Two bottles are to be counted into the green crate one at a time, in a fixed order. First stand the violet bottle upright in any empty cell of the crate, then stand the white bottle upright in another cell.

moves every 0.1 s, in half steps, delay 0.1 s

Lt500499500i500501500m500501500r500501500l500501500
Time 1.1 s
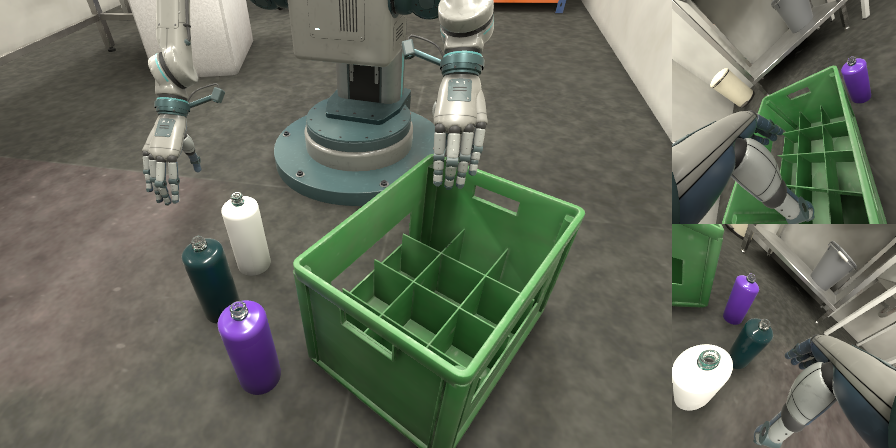C541 R411622431501600500480500402093t515490622i521603619m504605623r487605619l472601598e424506507 L533597402499600500520500598093t515510622i521397619m504395623r487394619l472398598e537489486

R496490502500502500500 L487500495500502500500t500488500i500511503m500512500r500512500l500508504
R491474504500504500500 L466502485498506501500
R473472513500508500500 L442504470496510502500t500489500m500512500r500511500
R449480522500514500500 L419506459495512503500t500488500i500508502m500511500r500510500l500505502
R439492526500514500500 L407508453495514503500t500489500i500511501m500512500r500511500l500505502e478522464
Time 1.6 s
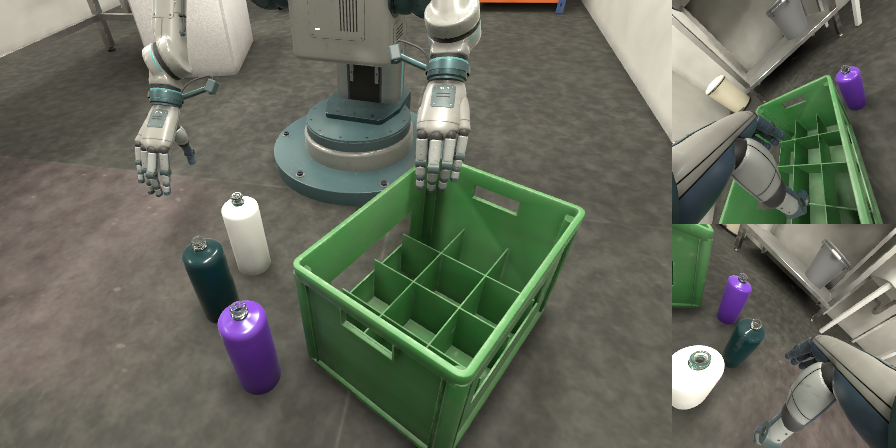C541 R407617433501600500476500403093t515490622i521603619m504605623r487605619l472601598e424503510 L524597397498600499525502597075t515498622i521407622m504408623r488407620l472406602e536490484

R449498522501510502500 L402506451493516503500t500490500m500512500r500511500l500505502e471526463
R467500514501506502500 L399506450493516503500t500493500i500511500m500505500r500510500l501505502
L399506450493516503500t500495500i500504500m500505500r500504500l501506502
L402506451493516503500t500495500i500504500r500503500l500508502
L399504450493516503500t500501500i500503500m500504500l500507502
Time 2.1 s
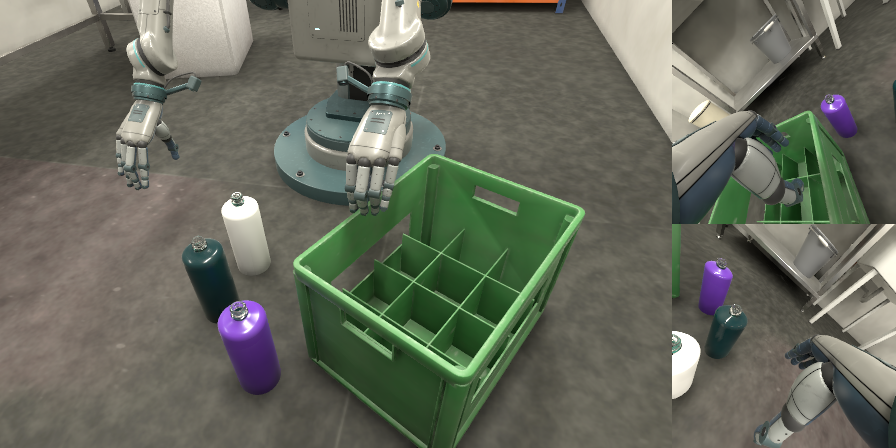C541 R398616437500600500469500405093t515490622i521603619m504605623r487605619l472601598e420502513 L495600382495600493540508591048t515484622i521421623m504421623r488421620l473416606e523500472

L401504449493516503500t501490498i500510499m500506499
L401504449493516503500t500499500i500501500m500500499
L401506449493514503500t500492499i500504500m500502500e448558474
L399510450491514504500t499503500i500495500m500497500e457564470
L402518451491516504500i500497500e470572461
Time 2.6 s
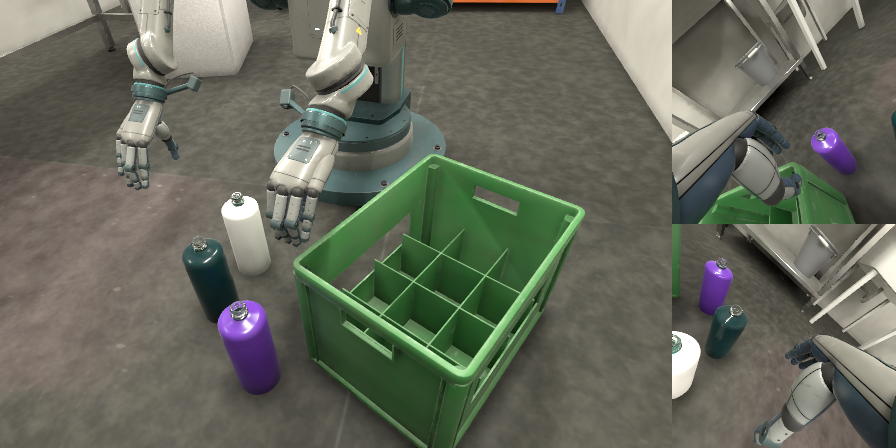C541 R398616437500600500469500405093t515490622i521603619m504605623r487605619l472601598e421502513 L471601370492599489551514585038t515479622i521426623m504424623r488422620l473420607e511512466

L406528451493516503500m500498500
L415546456493514503500
L427566463495510503500
L452570474496506502500
L476560487496502502500
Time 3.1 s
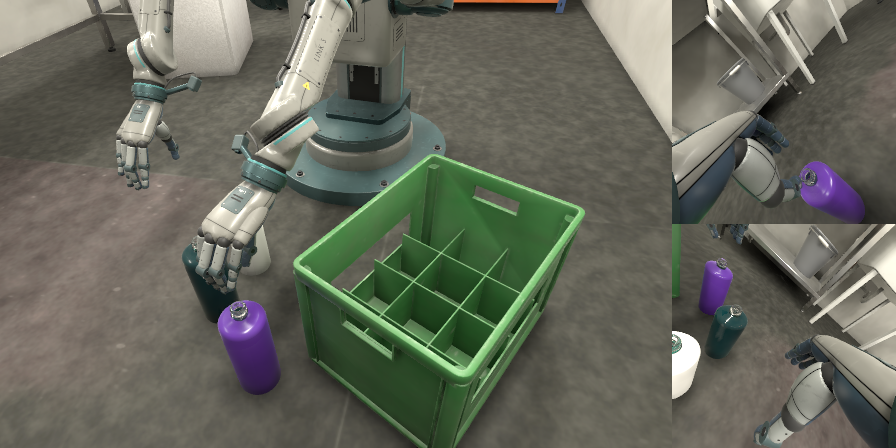C541 R398616437500600500469500405093t515490622i521603619m504605623r487605619l472601598e421502513 L448614359488598486561518577045t515482621i521423623m504422623r488422620l473420607e503536457

L495538494
L498516496
L501502497
hold
Lt500499500i500501500m500501500r500502500l500501500
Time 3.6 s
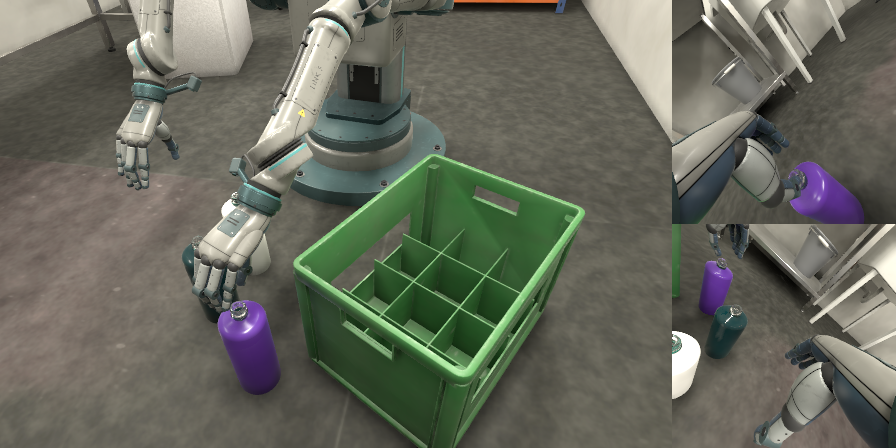C541 R398616437500600500469500405093t515490622i521603619m504605623r487605619l472601598e420502513 L446620358488598484561520577045t515482621i521423623m504422623r488422620l473420607e503545454

L504510500t501497500i500502500r500504500l500503501
L513524498t501488498i500507500m500503500
L514536498t501496500i500503500m500501500
L512538497t501487497i500507499m500504499r500504500l500504500
L505534497t499494501i500509500m500510500r500513500l500511500
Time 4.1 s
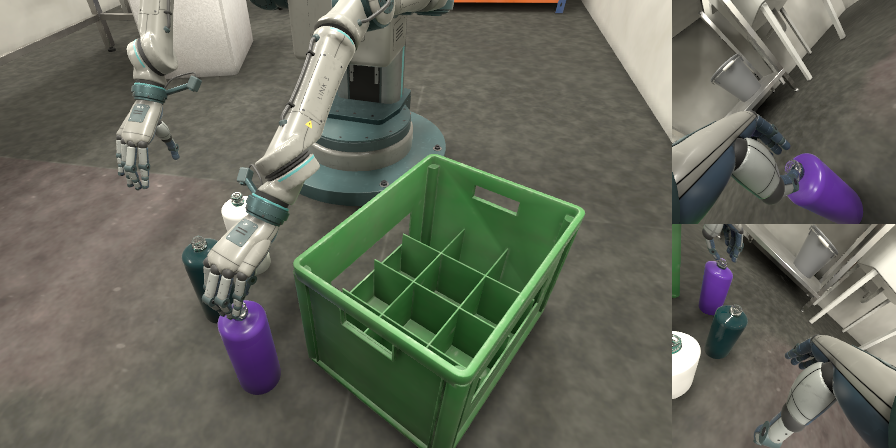C541 R398616437500600500469500405093t515490622i521603619m504605623r487605619l472601598e420502513 L449626357488598484561520577034t516475621i521427623m504425623r488425620l473423607e505547453

L503530501t499493501i500510500m500511500l500511500
L501522502t499500502i500507500m500510501r500507499
Lt500502500i500501500m500499500r500502499
Lt502490496i499504499m500500499
Lt503480492i499509498m500503498
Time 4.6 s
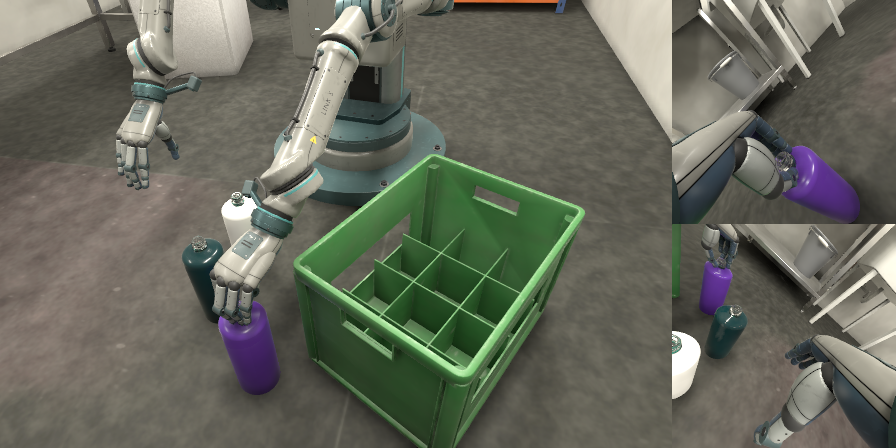C541 R398616437500600500469500405093t515490622i521603619m504605623r487605619l472601598e420502513 L449631357488598484561520577022t515470621i521435623m504431623r488437619l473435607e506552451

Lt503477491i499514496m500507497
Lt501485494i499513496
Lt501488496i500513497m501508498r500502500l500503500
hold
Lt501487496
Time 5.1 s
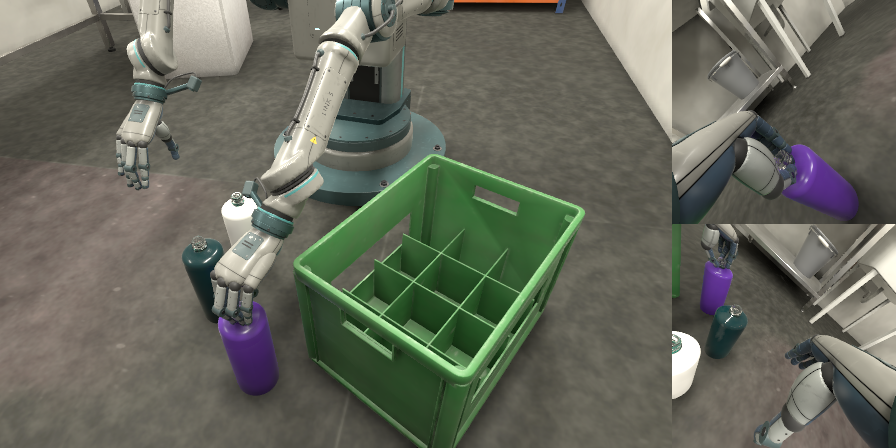C541 R398616437500600500469500405093t515490622i521603619m504605623r487605619l472601598e420502513 L449631357488598484561520577018t516467621i522436623m504432623r488438619l473437607e506551451

L500494500t501485495i499512497m500507498
L500482500t501482493i499513496
L499462498t501480492m500507497
L498438496t502478491i499513496m500507497
L499418498t503477490m500508497
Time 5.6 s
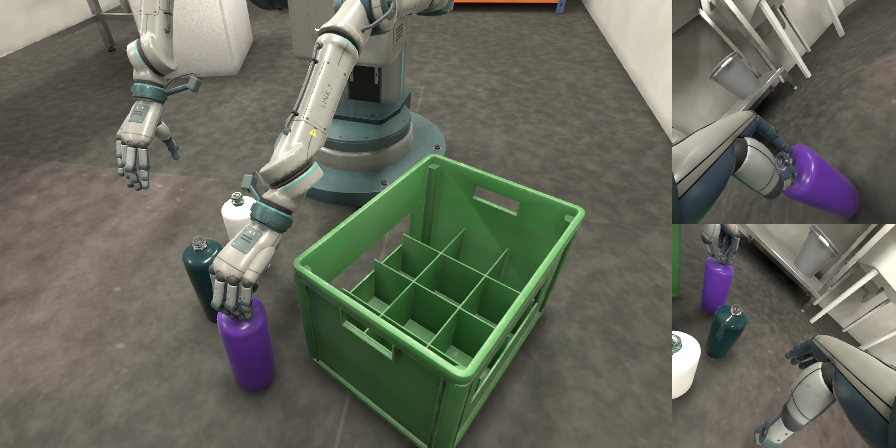C541 R398616437500600500469500405093t515490622i521603619m504605623r487605619l472601598e420502513 L449627357488598485561520577018t515468621i522437622m504433623r488439619l473438607e506549452

L500400500i498514496m500509497r500501500l500501500e486440522
L500386500t503477490
L500384500500496500500
L500382500502494499500e499448521
L498384501502492499500e508452516
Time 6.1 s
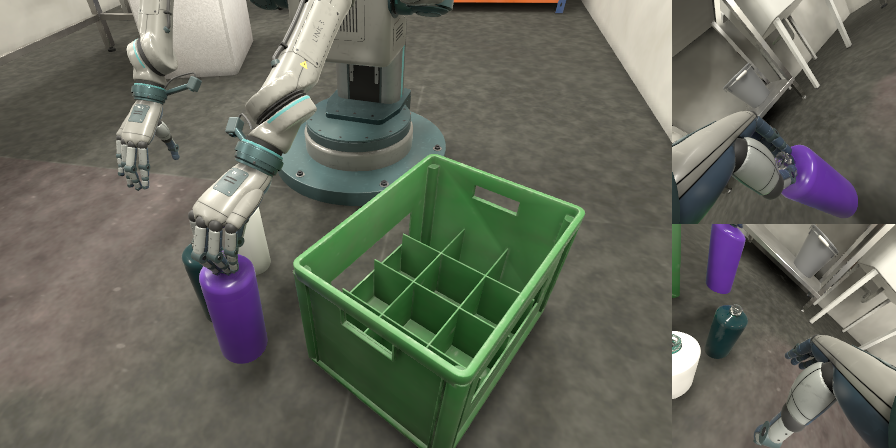C541 R398616437500600500469500405093t515490622i521603619m504605623r487605619l472601598e420502513 L449600357488598485560520578018t515467621i520436623m503433623r488440619l473438607e503534457

L502384499502490499500e511458515
L501384502502490499500e505466515
L508384503500490500500e501466517
L516390506500490500500
L531406510502490499500
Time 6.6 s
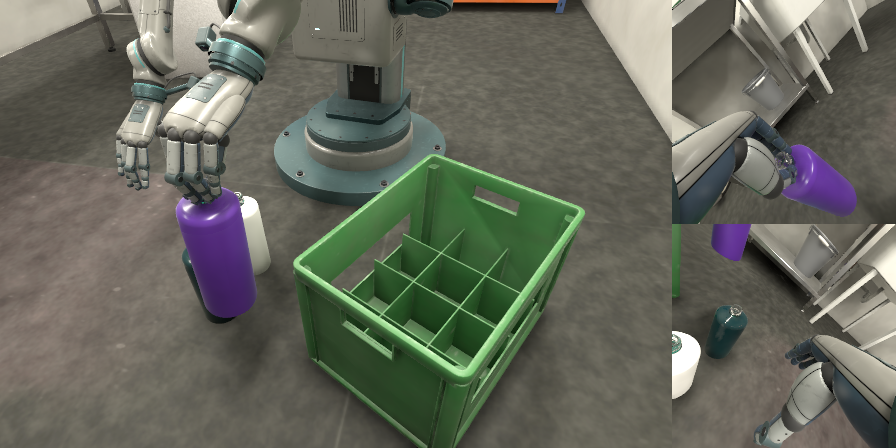C541 R398616437500600500469500405093t515490622i521603619m504605623r487605619l472601598e420502513 L451567358490598485552518584018t515467621i520437623m503433623r488440619l473438607e505521463

L549418515502490499500e523446525
L568438519502490499500e532436531
L583456525502492499500e540432538
L593474529502492499500t501477490i500516496m501509497e543434544
L601488532502490499500
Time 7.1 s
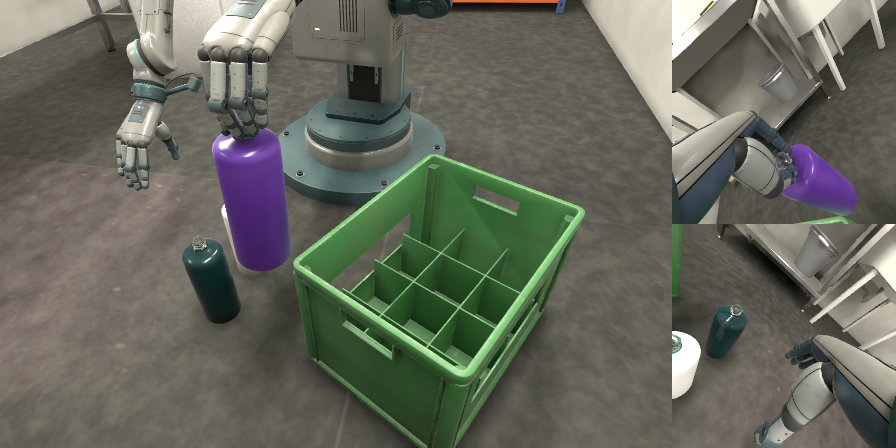C541 R398616437500600500469500405093t515490622i521603619m504605623r487605619l472601598e420502513 L470553364492599486545516588018t515467621i520437623m503433623r488440619l473438607e514504473

L608494533502490499500
L607496534504490498500
R500500500 L606496532504490498500
L608496533501490497500
L608496533501490497500e538472538
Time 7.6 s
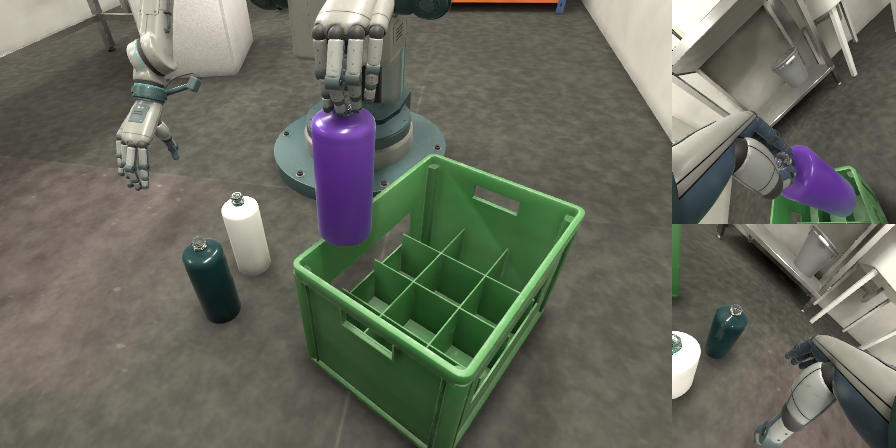C541 R398617437500600500469500405093t515490622i521603619m504605623r487605619l472601598e420502513 L499553373494599487536515592018t514467621i521438623m503433623r488440619l473438607e527492484

L607498534504490498500e536478534
L605504530504490498500e540480530
L605512530502490499500e543484526
L596528530502490499500
L583544527504492498500
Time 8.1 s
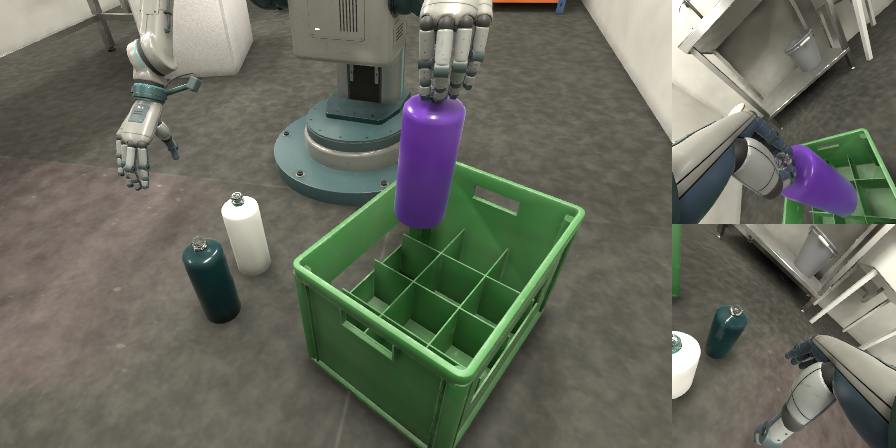C541 R398617437500600500469500405093t515490622i521603619m504605623r487605619l472601598e420503513 L527556381495599488528513595017t514467621i521438623m503433623r488440619l473438607e538487492

L570560522503492496500e530498497
L554576516501490497500e527502487
L539590513502490499500t504477490i499514496e532508474
L526596508502490499500e533512462
L512586503502490499500e532516460
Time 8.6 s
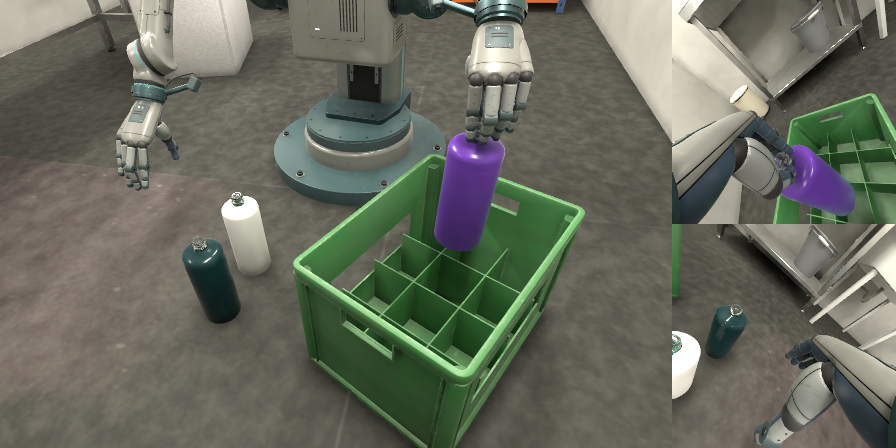C541 R398617437500600500469500405093t515490622i521603619m504605623r487605619l472601598e420502513 L540576385497599490520511597017t514467621i521438623m503433623r488440619l473438607e546488489

L504572503e529518462
L501552502499496498500e524516471
L501534502499498498500
L500518500
hold
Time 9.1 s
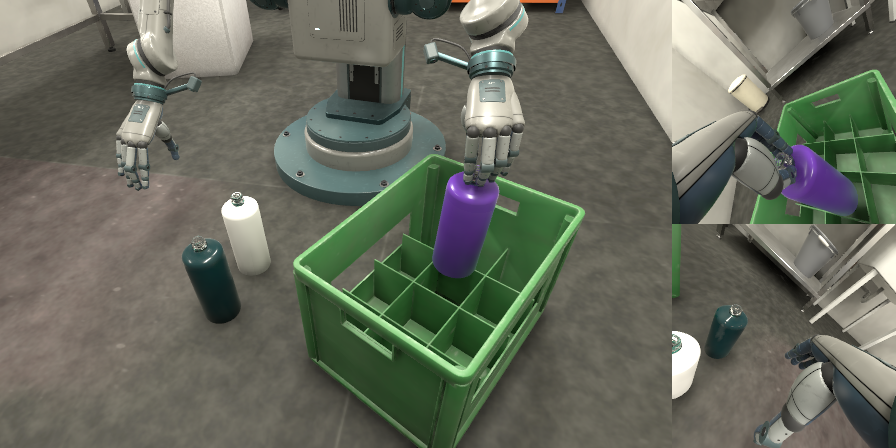C541 R398616437500600500469500405093t515490622i521603619m504605623r487605619l472601598e420502513 L541592386498599490516510598017t514467621i522438623m503433623r488440619l473438607e555492480

L498496501
Lt504475490i499514496m501512496r500502500l500502500
hold
L497498499
L494504496
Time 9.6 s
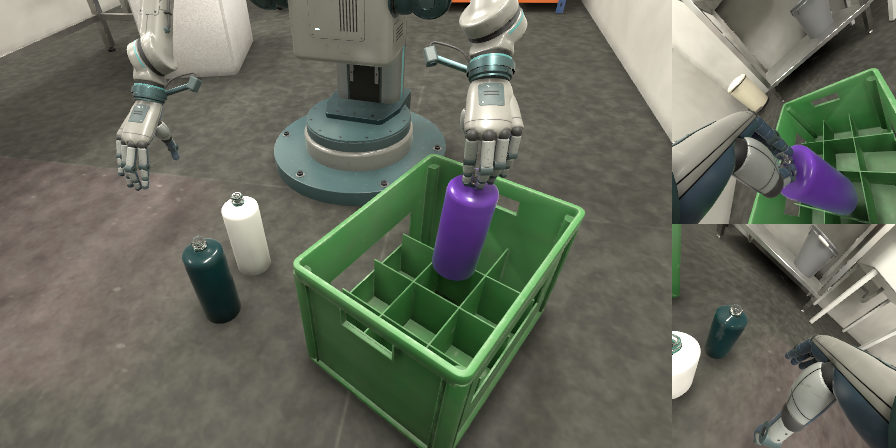C541 R398617437500600500469500405093t515490622i521603619m504605623r487605619l472601598e420502513 L541592386498599490516510598015t515466621i522440622m503432623r488442619l473440607e555492480

L491512495
L491516495
L491518495
L491522495
L492526497
